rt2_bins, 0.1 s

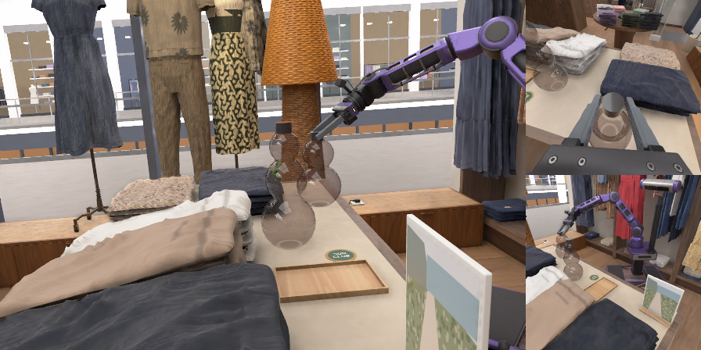R 686 157 221, 45 70 -55, 84 -54 -1, 46. Camera -57 1247 401, 65 -73 -22, -75 -65 -6

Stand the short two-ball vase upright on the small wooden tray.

0 128 128 128 128 128 128 167
